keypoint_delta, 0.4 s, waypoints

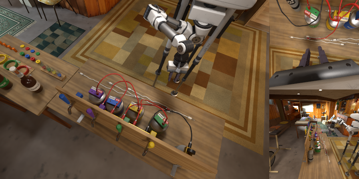R 275 699 452, -3 97 -24, -99 0 11, 28. Base. Camera 1085, 5 88 47, 100 -5 0

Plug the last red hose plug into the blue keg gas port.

R501500500499500499499500499 B478466429
